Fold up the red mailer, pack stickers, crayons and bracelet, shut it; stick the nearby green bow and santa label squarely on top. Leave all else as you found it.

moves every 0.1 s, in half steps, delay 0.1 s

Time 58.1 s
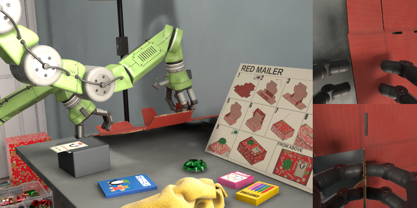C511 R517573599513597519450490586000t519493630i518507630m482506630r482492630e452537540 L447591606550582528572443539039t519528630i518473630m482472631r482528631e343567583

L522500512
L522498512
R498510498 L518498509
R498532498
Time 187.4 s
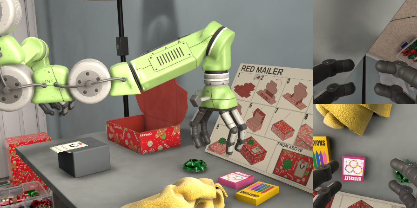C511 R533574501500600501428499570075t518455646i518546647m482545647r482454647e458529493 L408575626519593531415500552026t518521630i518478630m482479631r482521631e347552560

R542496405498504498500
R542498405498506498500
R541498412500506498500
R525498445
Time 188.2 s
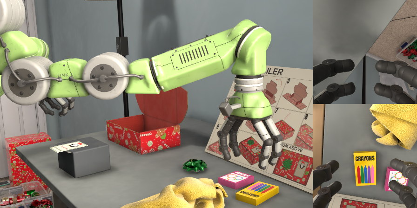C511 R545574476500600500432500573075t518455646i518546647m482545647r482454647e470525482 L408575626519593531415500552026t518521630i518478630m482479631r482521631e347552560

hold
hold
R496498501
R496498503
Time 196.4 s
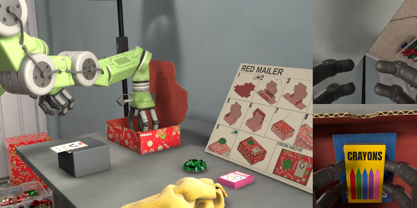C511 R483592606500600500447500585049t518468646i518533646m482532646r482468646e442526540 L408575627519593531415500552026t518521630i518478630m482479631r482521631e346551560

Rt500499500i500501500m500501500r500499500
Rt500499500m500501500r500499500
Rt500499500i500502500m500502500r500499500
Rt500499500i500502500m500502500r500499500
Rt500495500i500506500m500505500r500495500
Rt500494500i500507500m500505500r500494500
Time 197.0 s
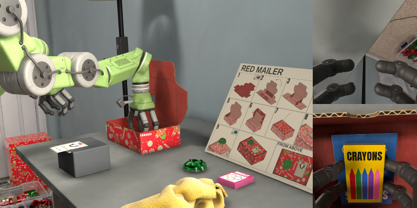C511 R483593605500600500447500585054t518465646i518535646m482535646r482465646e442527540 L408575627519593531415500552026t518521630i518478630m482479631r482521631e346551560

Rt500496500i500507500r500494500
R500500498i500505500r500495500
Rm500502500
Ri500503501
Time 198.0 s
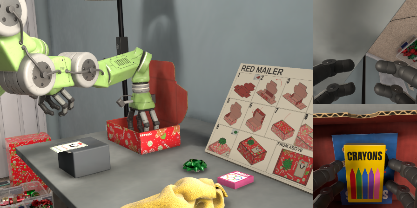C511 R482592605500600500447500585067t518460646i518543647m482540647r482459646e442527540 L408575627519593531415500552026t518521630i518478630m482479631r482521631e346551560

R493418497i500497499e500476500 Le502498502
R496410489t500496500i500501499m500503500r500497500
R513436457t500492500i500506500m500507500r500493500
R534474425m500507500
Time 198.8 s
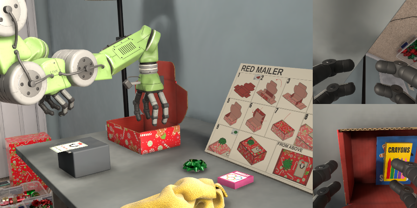C511 R492575586500600501446500584079t518453646i518547647m482547647r482453646e442525528 L408575627519593531415500552026t518521630i518478630m482479631r482521631e346551560

R547496407498498500500
R547496407498498500500
R547500407
R546502405500498500500
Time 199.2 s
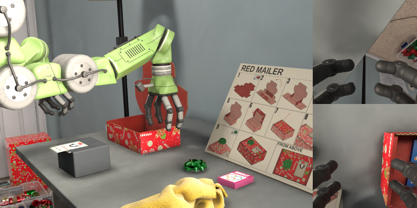C511 R502574566500600500444500583079t518452646i518547647m482547647r482453646e444527518 L408575627519593531415500552026t518521630i518478630m482479631r482521631e346551560

R547506407500496500500
R547508407
R545510407
R545512407498498498500
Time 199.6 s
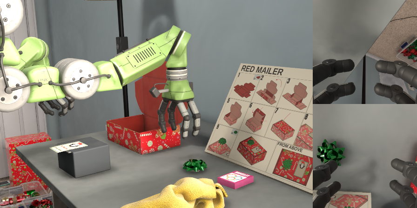C511 R512576547500600501442499582079t518452646i518547647m482547647r482453646e447529509 L408575626519593531415500552026t518521630i518478630m482479631r482521631e346551560

R545512407
R545510407498498498500
R543510407500498500500
R543510409500496500500
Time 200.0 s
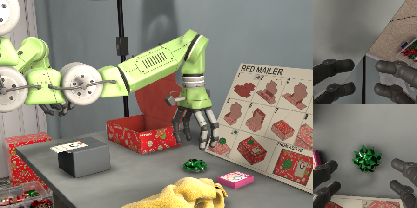C511 R522579528500600500441500581079t518452646i518547647m482547647r482453646e450531502 L408575626519593531415500552026t518521630i518478630m482479631r482521631e346551560

R545510409
R545510409498498498500
R543510407
R540510414500498498500
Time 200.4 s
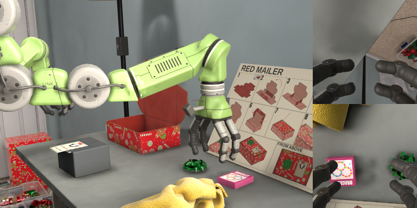C511 R531581509499600500439499580079t518452646i518547647m482547647r482453646e456532496 L408575626519593531415500552026t518521630i518478630m482479631r482521631e346551560

R525506445
hold
hold
R496496503
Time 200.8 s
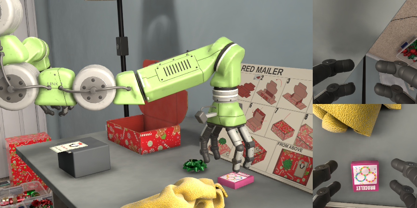C511 R536583499500600501439499579079t518452646i518547647m482547647r482453646e461532491 L408575626519593531415500552026t518521630i518478630m482479631r482521631e346551560

R500498502
R517508513
R533520525500498500500
R533528527
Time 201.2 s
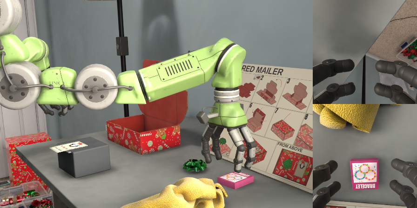C511 R537584500500600501439499579079t518452646i518547647m482547647r482453646e462532492 L408575626519593531415500552026t518521630i518478630m482479631r482521631e346551560

R522534521500498498500
R508536511
R500534502
R498530500
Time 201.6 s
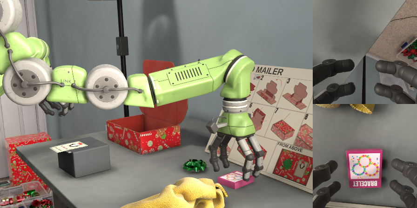C511 R543592505499600500438499578079t518452646i518547647m482547647r482453646e467533494 L409575627519593531415500552026t518521630i518478630m482479631r482521631e346551560

R498522500
R498512500
hold
hold
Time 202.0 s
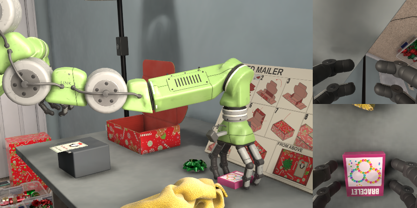C511 R543596505500600500438500578079t518452646i518547647m482547647r482453646e466535494 L408575626519593531415500552026t518521630i518478630m482479631r482521631e346551560

Rt500504500i500498500m500498500r500503500
Rt500510500i500492500m500492500r500509500
Rt500513500i500489500m500488500r500512500
Rt500512500i500489500m500488500r500512500
Rt500511500i500488500m500488500r500512500
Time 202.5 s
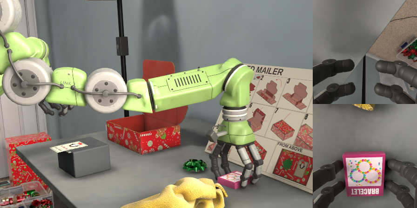C511 R543596505500600500438500578065t518462646i518542647m482540647r482460647e466535494 L408575626519593531415500552026t518521630i518478630m482479631r482521631e346551560

Rt500501500i500488500m500494500r500506500
Rt500503499i500494499m500493499r500505499
Rt500510497i500485496m500483496r500515496
Rt500518496i500477494m500475493r500525493
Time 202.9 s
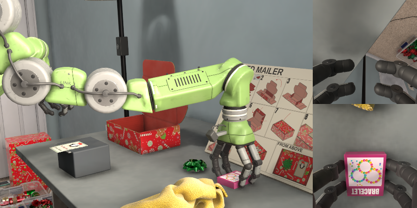C511 R543596505500600500438500578055t518466647i518536647m482535647r482465647e466535494 L408575626519593531415500552026t518521630i518478630m482479631r482521631e346551560

Rt500518496i500475494m500474493r500526493
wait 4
R496498501
R494498501
hold
hold
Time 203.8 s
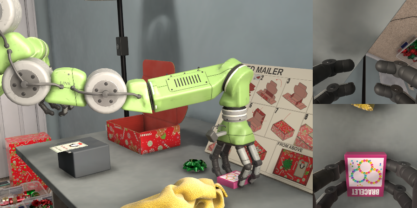C511 R543596505500600500438500578052t518468646i518535646m482534647r482467646e466535494 L408575626519593531415500552026t518521630i518478630m482479631r482521631e346551560

hold
R498480500
R496460503
R485440519500502500500
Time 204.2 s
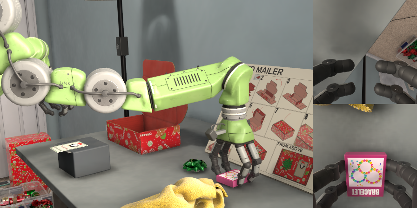C511 R543594505500600500438500578052t518468646i518535646m482534647r482467646e466535494 L408575626519593531415500552026t518521630i518478630m482479631r482521631e346551560

R468434538
R450444562500504500500
R438464578
R434476585
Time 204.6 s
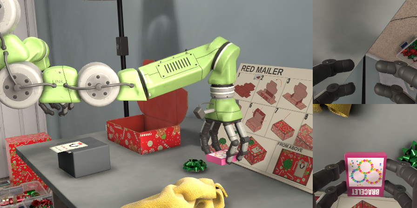C511 R535583514501600500440500580052t518468646i518535646m482534647r482467646e462531497 L408575626519593531415500552026t518521630i518478630m482479631r482521631e346551560

R434476585500502502500
R434476585500504502500
R434476587
R434476587500502502500
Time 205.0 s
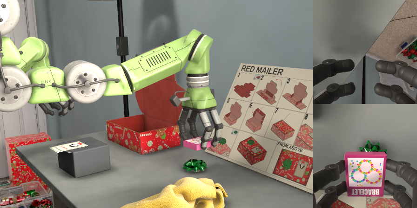C511 R522578532501600500441501581052t518468646i518535646m482534647r482467646e452530503 L408575627519593531415500552026t518521630i518478630m482479631r482521631e346551560

R432478587500502502500
R434482589500504502500
R439484590
R441490592502502502500
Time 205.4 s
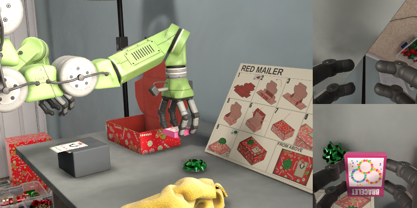C511 R509574550501600499443501582052t518468646i518535646m482534647r482467646e446527508 L408575626519593531415500552026t518521630i518478630m482479631r482521631e346551560

R445494593502502502500
R445496595
R447496594502504500500
R448498596
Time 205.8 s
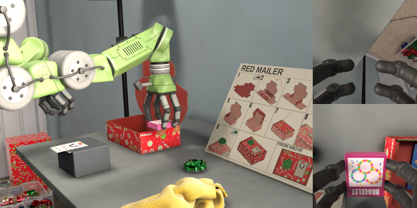C511 R498573569500600500444500583052t518468646i518535646m482534647r482467646e443524516 L408575627519593531415500552026t518521630i518478630m482479631r482521631e346551560

R447498594
R447498594500502500500
R447498594500504500500
R447496594
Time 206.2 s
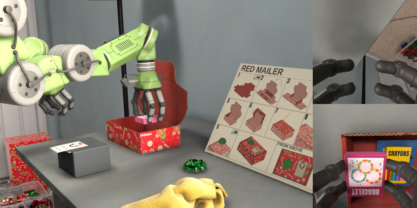C511 R487573589500600499446501584052t518468646i518535646m482534647r482467646e441521527 L408575627519593531415500552026t518521630i518478630m482479631r482521631e346551560

R452496587504502499500
R469496554
R487498519
hold
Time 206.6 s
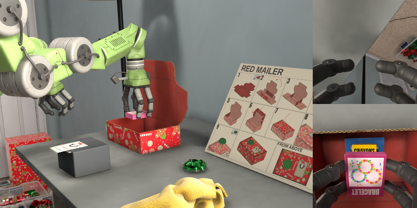C511 R479573604501600499447501585052t518468646i518535646m482534647r482467646e440517538 L408575627519593531415500552026t518521630i518478630m482479631r482521631e346551560

Re505526505
hold
hold
R509514503
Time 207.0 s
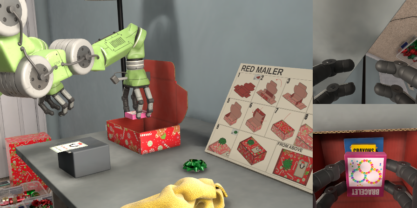C511 R479573604501600500447500585052t518468646i518535646m482534647r482467646e440518538 L408575626519593531415500552026t518521630i518478630m482479631r482521631e346551560

R516530507
R516542507
R509546505
R502548500
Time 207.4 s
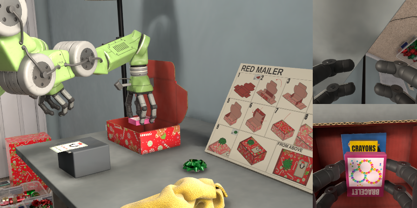C511 R482578606500600500447500585052t518468646i518535646m482534647r482467646e441520540 L408575627519593531415500552026t518521630i518478630m482479631r482521631e346551560

R498544498
R498534498
R498522498500500500500t500513497i500482497m500481496r500519496
Rt500504499i500494499m500493499r500507499
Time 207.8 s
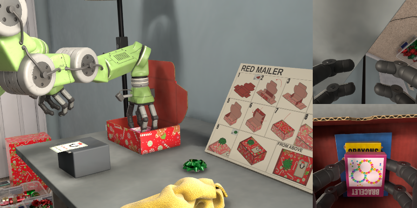C511 R482588606500600500447500585052t518468646i518535646m482534647r482467646e442524540 L408575627519593531415500552026t518521630i518478630m482479631r482521631e346551560

R498502498t500499500i500501500m500501500r500499500
Rt500499500i500501500m500501500r500499500
Rt500499500i500501500m500501500r500499500
Rt500498500i500502500m500502500r500498500
Rt500494500i500505500m500505500r500495500
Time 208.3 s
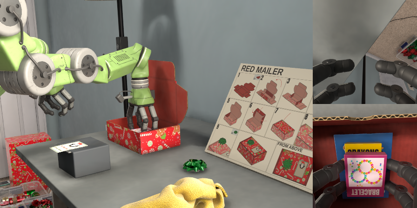C511 R482589606500600500447500585057t518465646i518538647m482537647r482464646e442524540 L408575627519593531415500552026t518521630i518478630m482479631r482521631e346551560

Rt500493500i500505500m500505500r500494500
R500498498t500496500i500503500m500503500r500496500
Ri500499500
R500494498i500499500
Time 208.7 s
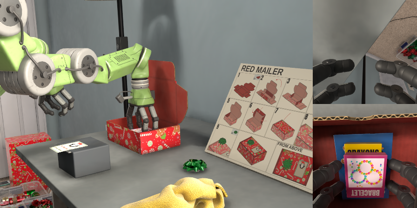C511 R482589606500600500447500585067t518459646i518542647m482541647r482459646e442524540 L408575627519593531415500552026t518521630i518478630m482479631r482521631e346551560

R498478498
R495458497
R493438495
R493426493 L498496498
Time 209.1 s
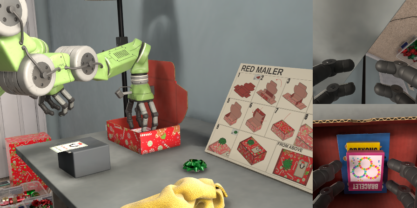C511 R482585606500600500447500585067t518459646i518541647m482541647r482459646e441523540 L408575627519593531415500552026t518521630i518478630m482479631r482521631e346551560

R493436495 L498488498
R493454495 L500482498
R479460485 L500484498
R461458474
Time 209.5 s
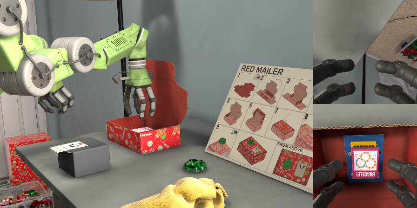C511 R480572605500600500447500585067t518459646i518541647m482541647r482459646e441517539 L408572627519593531415500552026t518521630i518478630m482479631r482521631e347550560

R449458466
R449458466 L498498498
R466474480
R486490492
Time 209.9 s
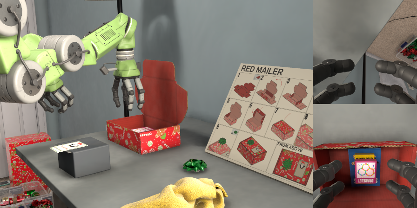C511 R471563599501600501447500585067t518459646i518541647m482541647r482459646e434515532 L408572626519593531415500552026t518521630i518478630m482479631r482521631e347550560

hold
hold
hold
hold
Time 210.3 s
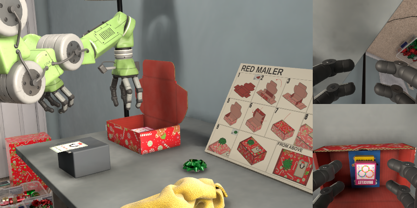C511 R471563599500600500447500585067t518459646i518541647m482541647r482459646e434514532 L408572627519593531415500552026t518521630i518478630m482479631r482521631e347550560

R497498494 L497496496
hold
hold
hold
R500500498 B501502496
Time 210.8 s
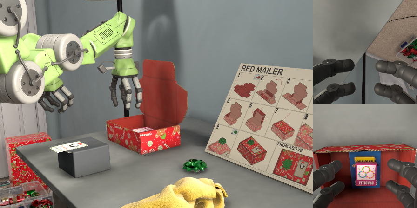C511 R470563598500600500447500585067t518459646i518541647m482541647r482459646e434514532 L408572626519593531415500552026t518521630i518478630m482479631r482521631e347550560

B504507485
B509515470
B513522455
B517528442
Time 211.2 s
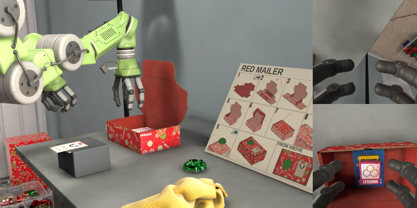C511 R472563596500600500449500586067t518459646i518541647m482541647r482459646e434514531 L411571626520593531416500555026t518521630i518478630m482479631r482521631e348550564

B520533433
R498498500 B522535428
B523535427
B522534430
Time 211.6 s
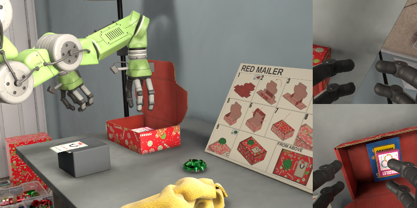C511 R482563589500600500465500594067t518459646i518541647m482541647r482459646e433514531 L427572629525593526427500568026t518521630i518478630m482479631r482521631e355550578

L499498496 B519531436
B515525447
B512518461
B507511476
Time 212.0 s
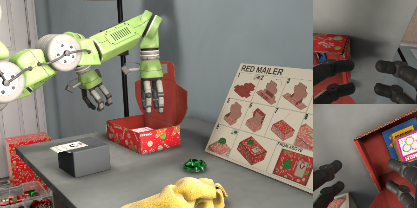C511 R492564578500600500484500599067t518459646i518541647m482541647r482459646e432514530 L445572628529593521441500581026t518521630i518478630m482479631r482521631e364550591

hold
hold
hold
hold
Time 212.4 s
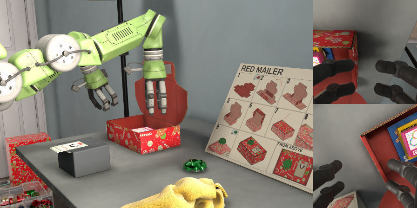C511 R495563574500600500490500599067t518459646i518541647m482541647r482459646e432514530 L451572626531593519446500584026t518521630i518478630m482479631r482521631e367550594

hold
hold
R498504500 L498504500
R498512498e502514502 L498512498e502514500
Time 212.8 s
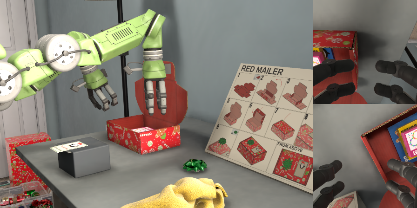C511 R494563574500600500489500599067t518459646i518541647m482541647r482459646e432514530 L451572626531593519446500584026t518521630i518478630m482479631r482521631e367550594

R497514496e502518502 L498514498e502518502
R498508498 L498508498
hold
hold
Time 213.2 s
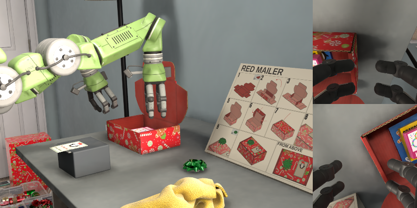C511 R494566574500600500489500599067t518459646i518541647m482541647r482459646e432517530 L451574626531593519446500584026t518521630i518478630m482479631r482521631e367553594

R498500498
hold
R498498498500496500500t500503500i500497500m500497500r500503500 L500496498500502500500t500503500i500497500m500496500r500503500
R498492498505478495500t500508500i500492500m500492500r500508500 L500480500496518503500t500504500
R498486498509458492500t500512500i500488500m500488500r500512500e490528490 L498462502493532507500
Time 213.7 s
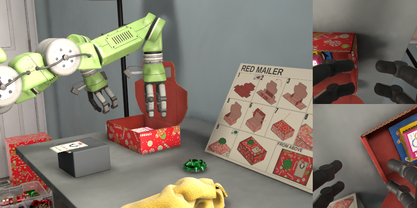C511 R494566574500600500488500599065t518460646i518541647m482541647r482459646e432517530 L451574626531593519447500585028t518522630i518478630m482478631r482522631e367552594

R497484496510446490500t500512500i500488500m500488500r500512500e489532486 L498450502493540509500
R497484496510444490500t500501500i500497500m500497500r500502500 L500450502493542509500
R498486498510444490500t500507499i500489498m500489498r500511498 L503452506492544510500
R498486498510446490500t500504500i500496500m500496500r500504500 L506454509493542509500
